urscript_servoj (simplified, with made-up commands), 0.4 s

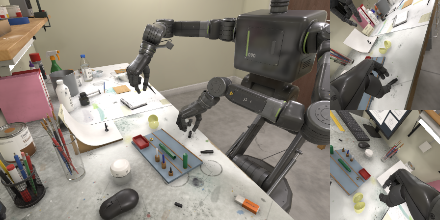R joints 97 54 -89 104 69 -63 41, 549 -217 188, 0 0 -100, 97 26 0, 7, tips 15 31 124, 15 62 125, 7 44 74, -10 40 66, -21 39 60. L joints 62 23 -75 107 43 -66 31, 437 -45 41, 0 0 -100, -66 75 0, 21, tips 15 -29 124, 24 -65 125, 6 -64 125, -10 -40 66, -21 -39 59. Torso joints 247. Base. Camera 898 478 511, -48 -73 -48, -82 57 -4
right: servoj([1.6914, 0.9434, -1.5579, 1.8181, 1.2001, -1.0938, 0.7087])
right: rq_move(236)
right: set_thumb([0.015, 0.031, 0.124])
right: set_index([0.015, 0.062, 0.125])
right: set_middle([0.007, 0.044, 0.074])
right: set_ring([-0.010, 0.040, 0.066])
right: set_little([-0.021, 0.039, 0.060])
left: servoj([1.0763, 0.4053, -1.3108, 1.8646, 0.7486, -1.1553, 0.5399])
left: rq_move(200)
left: set_thumb([0.015, -0.029, 0.124])
left: set_index([0.024, -0.065, 0.125])
left: set_middle([0.006, -0.064, 0.125])
left: set_ring([-0.010, -0.040, 0.066])
left: set_little([-0.021, -0.039, 0.059])
set_torso([0.247])
set_base([0.000, 0.000, 0.0000])

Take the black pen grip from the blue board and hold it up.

right: servoj([1.6900, 0.9387, -1.5578, 1.8178, 1.1969, -1.0948, 0.7136])
right: set_index([0.015, 0.063, 0.125])
left: servoj([1.0756, 0.4100, -1.3098, 1.8650, 0.7502, -1.1525, 0.5360])
left: set_index([0.023, -0.065, 0.125])
left: set_middle([0.006, -0.065, 0.125])
left: set_little([-0.021, -0.039, 0.060])
set_base([0.000, 0.000, -0.0001])
